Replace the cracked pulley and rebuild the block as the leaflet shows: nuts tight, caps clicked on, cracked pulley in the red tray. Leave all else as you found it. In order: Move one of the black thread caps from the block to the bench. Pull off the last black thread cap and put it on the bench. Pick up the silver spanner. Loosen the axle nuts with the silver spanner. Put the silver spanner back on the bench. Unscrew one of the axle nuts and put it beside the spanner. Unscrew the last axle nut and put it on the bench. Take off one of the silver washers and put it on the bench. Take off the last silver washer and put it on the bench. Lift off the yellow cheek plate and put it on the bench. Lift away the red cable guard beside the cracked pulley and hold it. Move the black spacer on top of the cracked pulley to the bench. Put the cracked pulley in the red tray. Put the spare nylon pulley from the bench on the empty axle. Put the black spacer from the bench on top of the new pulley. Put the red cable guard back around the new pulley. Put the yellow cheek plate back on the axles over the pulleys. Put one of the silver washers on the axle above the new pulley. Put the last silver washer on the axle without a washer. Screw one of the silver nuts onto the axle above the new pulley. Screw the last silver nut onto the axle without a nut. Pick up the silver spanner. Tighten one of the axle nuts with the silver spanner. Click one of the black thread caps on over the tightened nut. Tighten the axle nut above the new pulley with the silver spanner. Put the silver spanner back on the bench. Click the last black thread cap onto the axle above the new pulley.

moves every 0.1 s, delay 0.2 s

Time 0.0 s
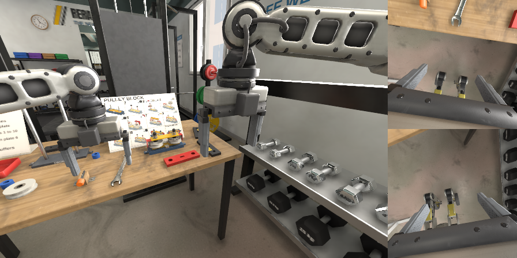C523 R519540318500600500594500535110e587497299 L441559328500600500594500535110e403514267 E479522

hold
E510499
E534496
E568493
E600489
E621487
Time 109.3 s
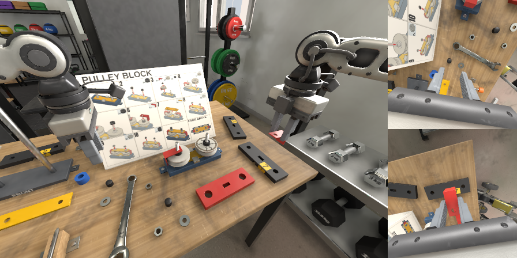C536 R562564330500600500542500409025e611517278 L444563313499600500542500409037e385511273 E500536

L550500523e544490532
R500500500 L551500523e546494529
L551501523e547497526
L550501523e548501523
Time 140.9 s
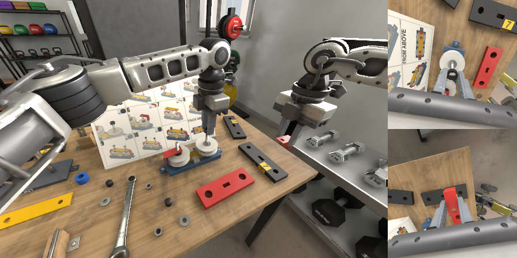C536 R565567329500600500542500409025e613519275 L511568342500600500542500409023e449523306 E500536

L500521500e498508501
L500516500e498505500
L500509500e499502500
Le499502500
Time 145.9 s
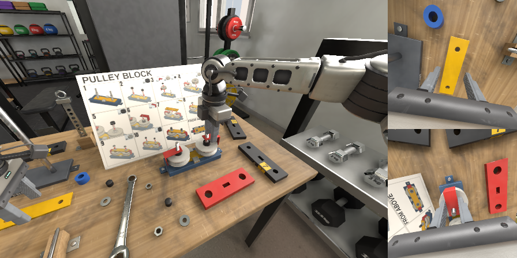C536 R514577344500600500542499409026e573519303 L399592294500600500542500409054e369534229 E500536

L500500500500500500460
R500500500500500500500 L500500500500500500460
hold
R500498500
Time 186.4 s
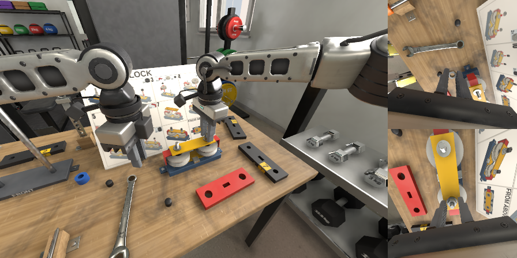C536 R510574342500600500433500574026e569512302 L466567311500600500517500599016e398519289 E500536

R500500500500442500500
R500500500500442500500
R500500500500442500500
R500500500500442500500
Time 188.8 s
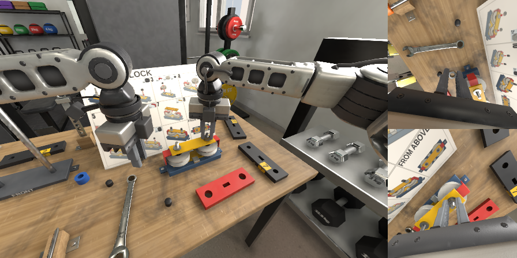C536 R510574342500600500598500479016e571523304 L466567311500600500517500599016e398519289 E500536

R499500500500558500500
R499500500500558500500e499493499
R499500500500559500500
R499500500500559500500
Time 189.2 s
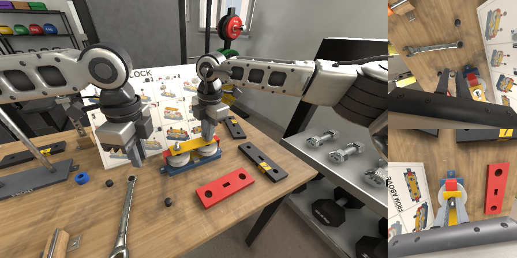C536 R511574342500600500537500407016e571521303 L466567311500600500517500599016e398519289 E500536

R499500500500558500500
R499500501500558500500
R499500501501558500500
R499500501501558500500
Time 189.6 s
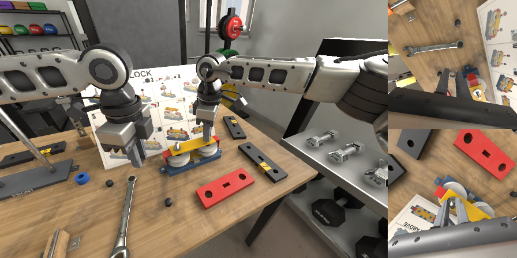C536 R511575342500600499461500408016e571519303 L466567311500600500517500599016e398519289 E500536

R499500501501558500500e498491498
R499500501500558500500
R499500501500558500500
R499500501501559500500
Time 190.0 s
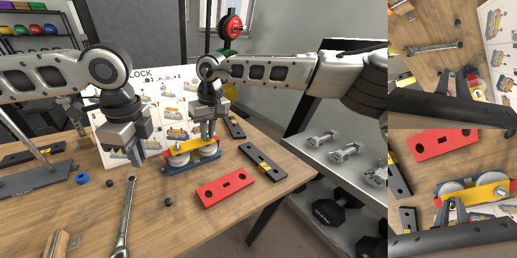C536 R510574342500600500404500471016e571516303 L466567311500600500517500599016e398519289 E500536

R499500501501559500500
R499500501500558500500
R499500501500555500500
R499500501500535500500
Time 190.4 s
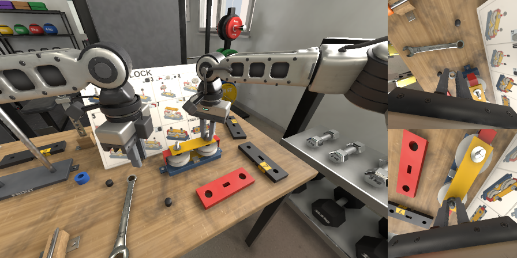C536 R510574342500600500416500554017e570514302 L466567311500600500517500599016e398519289 E500536

R499500500500513500500
hold
hold
R500500501500500500512
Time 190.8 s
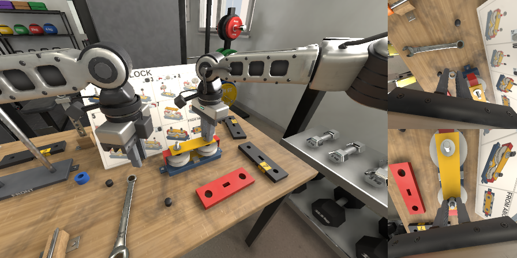C536 R510574342500600500445501584019e569512302 L466567311500600500517500599016e398519289 E500536

hold
R500500500
hold
R500498500
R500488500
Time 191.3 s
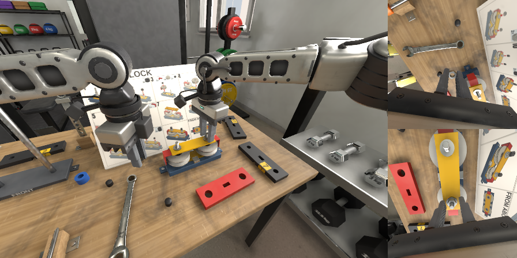C536 R510574342500600500445501584031e569512302 L466567311500600500517500599016e398519289 E500536

R500477500500497500500
R501476500501481500500
R501482501500463500500
R504486502500455500500e502497499
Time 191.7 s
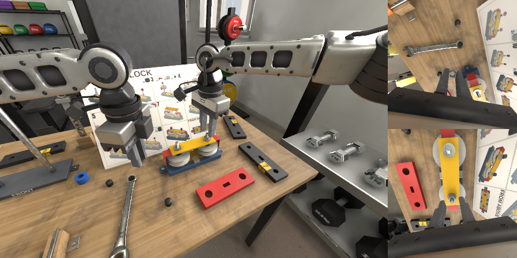C536 R510568342500600500441500581031e569510301 L466567311500600500517500599016e398519289 E500536

R506487503500453500500
R508487503500453500500
R509489504500453500500
R511491506500452500500
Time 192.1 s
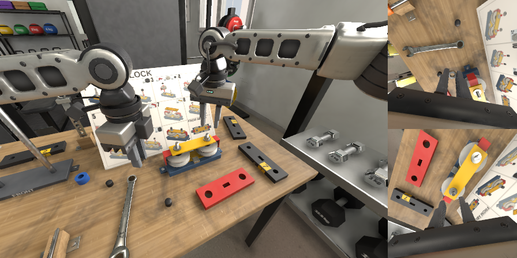C536 R513561343500600500402500518031e571509300 L466567311500600500517500599016e398519289 E500536

R513493506500452500500
R514496506500453500500
R514497506500453500500
R514497507500453500500
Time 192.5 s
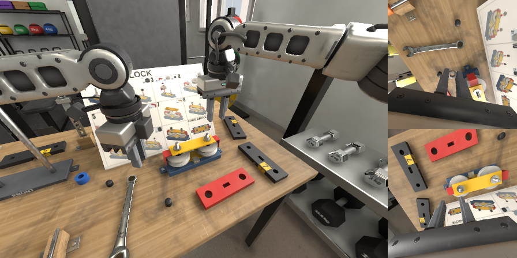C536 R517558345500600500410500456031e573511300 L466567311500600500517500599016e398519289 E500536

R514498507500452500500
R514500507500452499500
R514501507500453500500 L501499501
R514501507500453500500 L506494506500498500500
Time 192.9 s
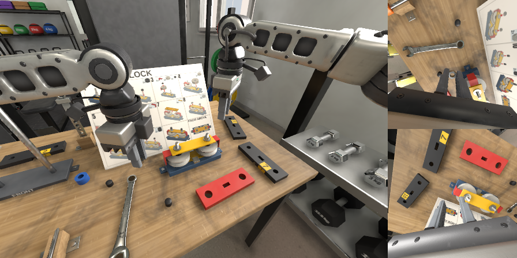C536 R524557348500600500461500408031e576513300 L466567311500600500517500599016e398519289 E500536

R514502507500452500500e506502498 L513488513500495500500
R514504506500452500500 L523490524500492500500
R514505506500453500500 L532495533501491500500
R513507506500453500500 L534500535501491500500
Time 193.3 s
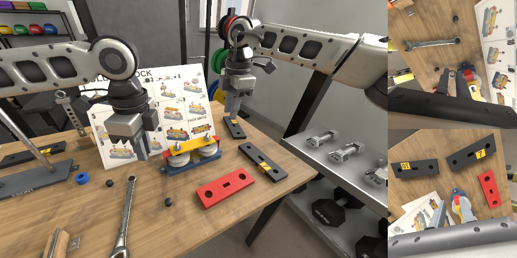C536 R530558351500600500531500405031e579515300 L470564315500600500512500599016e401517291 E500536

R511508506500452500500 L531503532501491500500
R509511504500452500500 L523508524501493500500
R508513504500454500500 L514511515500495500500
R505512502500458500500 L506510508500497499500
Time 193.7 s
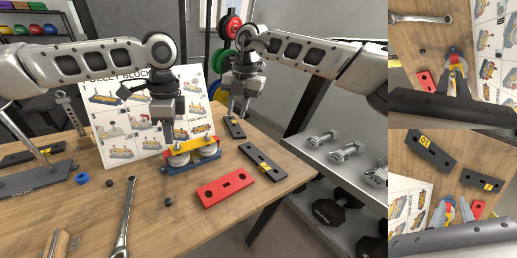C536 R536562354500600500590500456031e582519300 L485565329499600500498500600016e420517301 E500536

R503511501500463500500 L502508503
R501509500501472500500 L500506500
R500506500500482500500 L500506500
R500502500500491500500 L500506500
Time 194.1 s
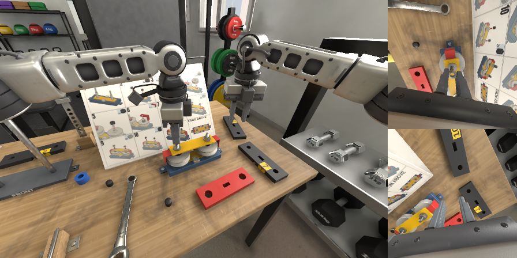C536 R537566354500600500600500506031e583521300 L487568331500600500495500600016e421518302 E500536

L500505500
hold
R500501501500500500500 L500502500
hold
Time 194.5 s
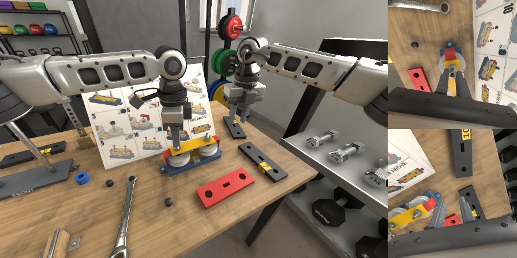C536 R537567354500600500598500518031e583522300 L487570331500600500495500600016e421519302 E500536

hold
L500506500
L500510500500504500500
L500508500500524500500e501502501
L500503500500546500500e499502500
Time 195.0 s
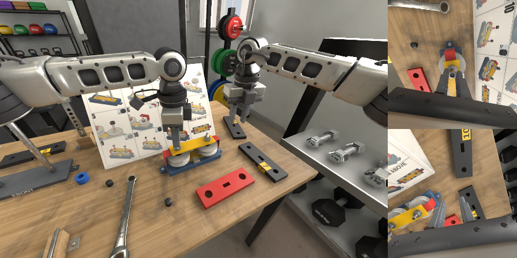C536 R537567355500600500598500518031e583523300 L487571331500600500495500600016e421520302 E500536

L501500500500557500500
R500500500 L501500500500559500500
L501500500500559500500
L501500500500559500500e499503500
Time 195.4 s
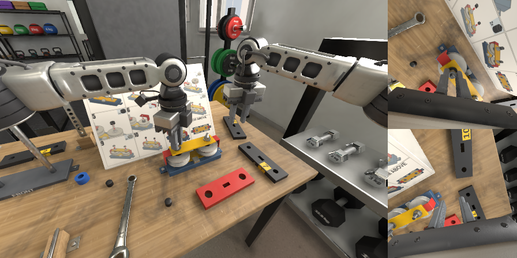C536 R537567355500600500598500518031e583523300 L487573331500600500551500586016e421522302 E500536

L501500500500559500500
L500500500500558500500
L500500500500558500500e499503500
L500500500500559500500
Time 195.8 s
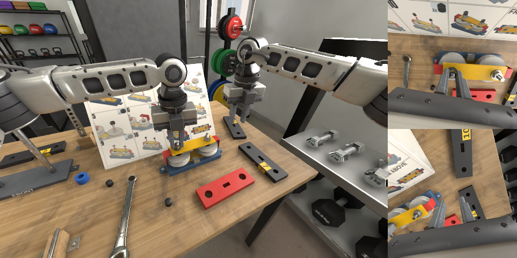C536 R537567355500600500598500518031e583523300 L487574331500600500599500515016e421524303 E500536

L500500500500559500500
L500500500500559500500e500501500
L500500500500559500500
L500500500500558500500
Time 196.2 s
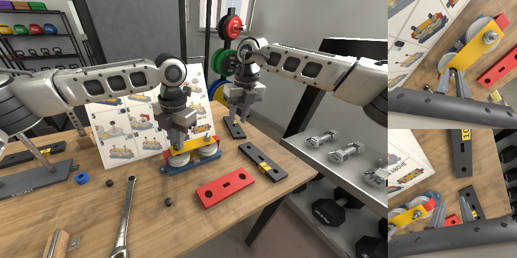C536 R537567355500600500598500518031e583523300 L487574331500600500575500433016e421526303 E500536

L500500500500558500500
L500500500500559500500e500500500
L500500500500559500500
L500500500500559500500
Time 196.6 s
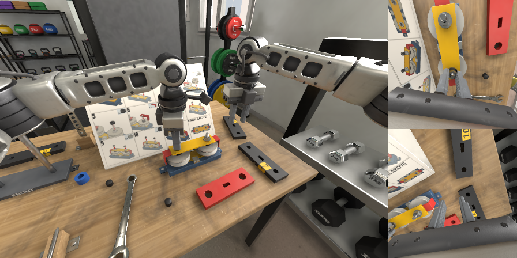C536 R537567355500600500598500518031e583522300 L487574331500600500496500400016e421527303 E500536

L500500500500559500500
L500500501500559500500
L500500501500558500500e500501500
L500500501500558500500
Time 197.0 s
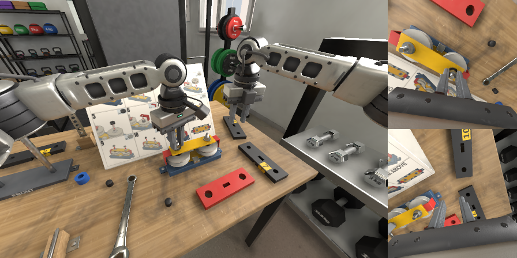C536 R537567355500600500598500518031e583523300 L487574331500600500420500440016e421528303 E500536

L500500501501559500500
L500500501501559500500e500500500
L500500501500559500500
L501500501500555500500
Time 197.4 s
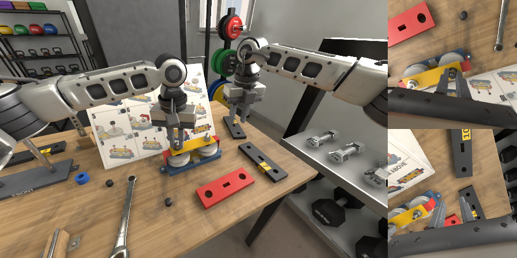C536 R537567355500600500598500518031e583523300 L487574331500600500403500524016e421529303 E500536

L501500501500534500500
L501500501500508500510
L501500501501478500500e498496499
L500500500500454500500
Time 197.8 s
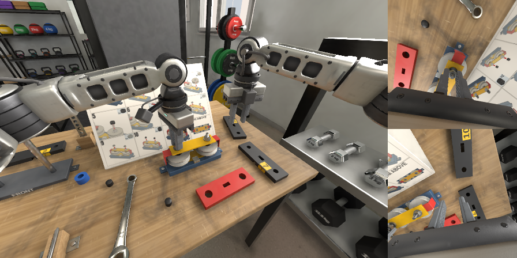C536 R537567355500600500598500518031e583522300 L487574331500600500444500583016e422530303 E500536

L499500499500444500500
L500501500500442500500
L500500500500442500500e501495500
L500500500500442500500
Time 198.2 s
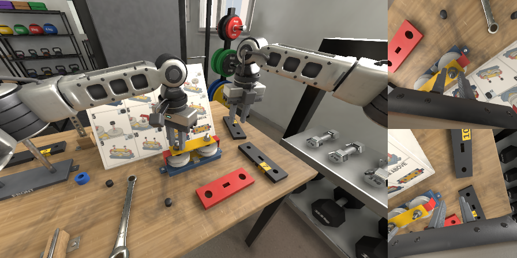C536 R537567355500600500598500518031e583523300 L487574331500600500409500541026e421529303 E500536

L500499500500442500500
L500500500500442500500
L500500500500442500500
L500500500500442500500e498497499
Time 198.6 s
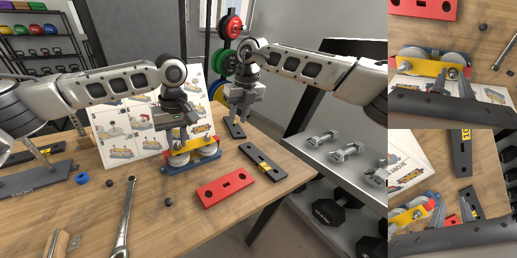C536 R537567355500600500598500518031e583522300 L487574331500600500410500456026e421528303 E500536

L500500500500442500500
L500500500500442500500
L500500500500442500500e499495499
L500500500500443500500
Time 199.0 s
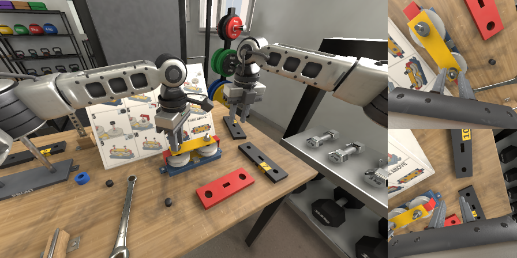C536 R537567355500600500598500518031e583523300 L487574331500600500476500403026e421528303 E500536

L500499500500443500500
L500500500500442500500
L500500500500442500500e499495499
L500500500500442500500
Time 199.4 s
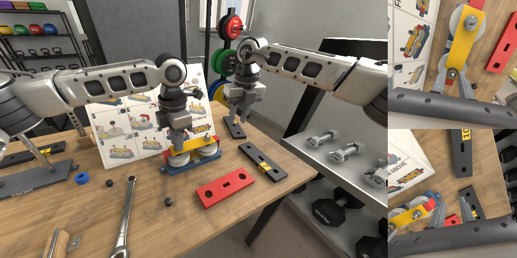C536 R537567355500600500598500518031e583522300 L487574331500600500558500419026e421526303 E500536

L500499500500442500500
L500500500500442500500
L500500500500442500500e500494499
L500500500500442500500
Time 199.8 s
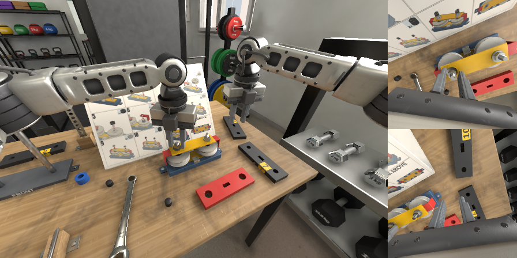C536 R537567355500600500598500518031e583523300 L487574331500600500600500493026e421525303 E500536

L500500500500442500500
L500500500500446500500
L500500500500467500500
L500500500500492500474
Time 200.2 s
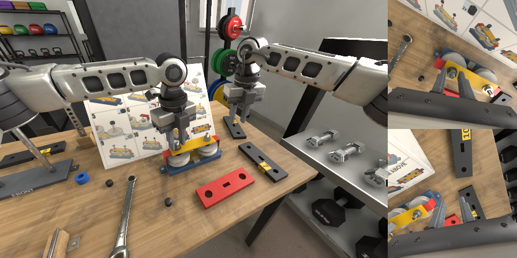C536 R537567355500600500598500518031e583522300 L487573331500600500569500572026e421523302 E500536

L500500500500522500500e500499500
L500500500500546500500
L501500500500557500500
L501500500500558499500e499503500
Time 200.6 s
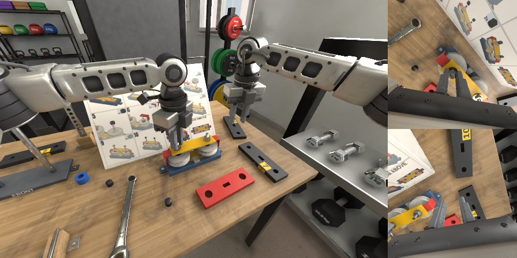C536 R537567355500600500598500518031e583523300 L487574331500600500565501576017e421523302 E500536

L501500500500558499500
L500500500500558500500
L500500500500558500500
L500500500500558500500e499503500
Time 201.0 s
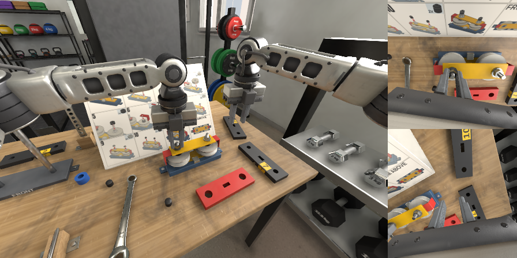C536 R537567355500600500598500518031e583523300 L487574331500600500600500510016e421524303 E500536

L500500500500558500500
L500500500500558500500
L500500500500558500500e500501500
L500500500500558500500
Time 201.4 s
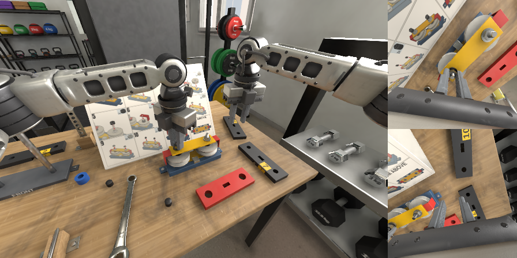C536 R537567355500600500598500518031e583523300 L487574331500600500563500422016e421527303 E500536

L500500500500558500500
L500500500500558500500
L500500500500558500500e500500500
L500500500500558500500
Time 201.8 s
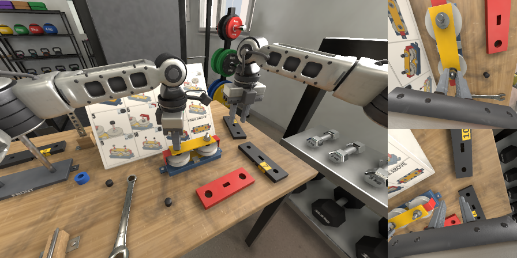C536 R537567355500600500598500518031e583522300 L487574331500600500481500402016e421528303 E500536

L500500500500558500500
L500500501500558500500
L500500501500558500500e500500500
L500500501500557500500
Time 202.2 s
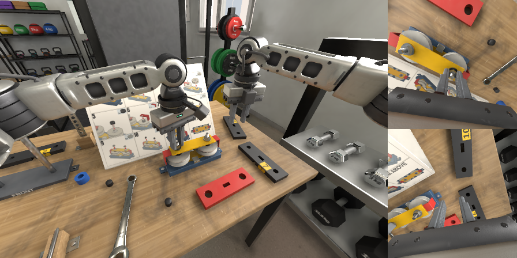C536 R537567355500600500598500518031e583522300 L487574331500600500418500442016e421528303 E500536

L500500501501557500500
L500500501501558500500
L500500501500558500500e500501500
L501500501500554500500
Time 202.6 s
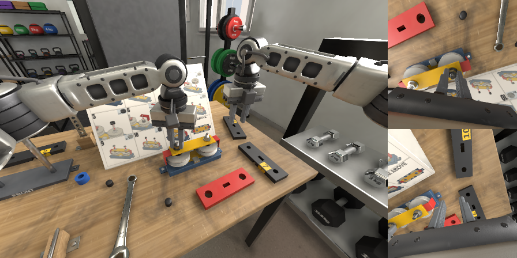C536 R537567355500600500598500518031e583523300 L487574331500600500403500525016e421529303 E500536

L501500501500534500500
hold
hold
hold
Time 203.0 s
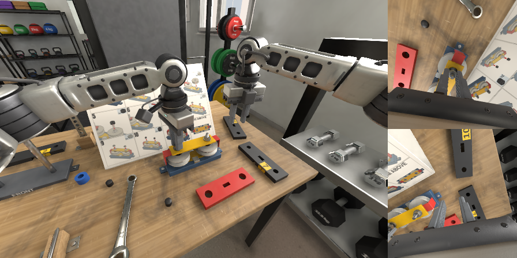C536 R537567355500600500598500518031e583523300 L487574331500600500444500583016e422530303 E500536

L501500500500476500510
L501500500501452499500e498495499
L500500500501442500500
L499500500500441500500
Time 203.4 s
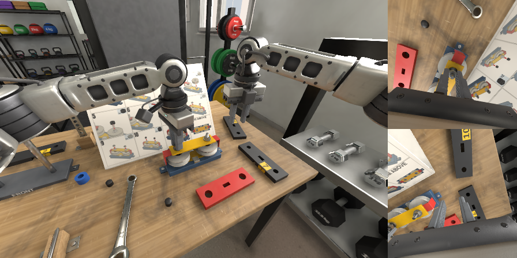C536 R537567355500600500598500518031e583522300 L487574331500600500435500576024e422530303 E500536

L500501500499442500500
L500500500500442500500e501497500
L500500500500442500500
L500499500500442500500
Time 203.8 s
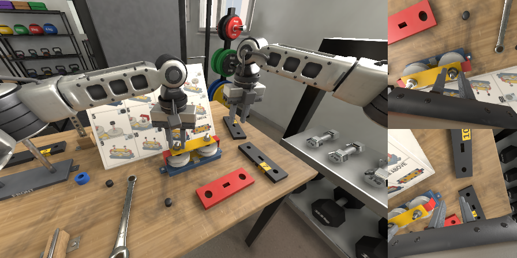C536 R537567355500600500598500518031e583523300 L487574331500600500400500498026e421529303 E500536

L500500500500442500500
L500500500500442500500e498496499
L500500500500442500500
L500500500500443500500
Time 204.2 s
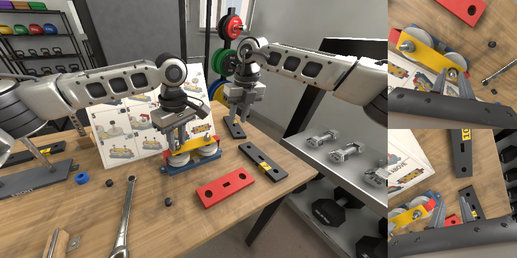C536 R537567355500600500598500518031e583522300 L487574331500600500437500422026e421528303 E500536

L500500500500443500500e501497500
L500500500500442500500
L500500500500442500500
L500500500500442500500e499495499
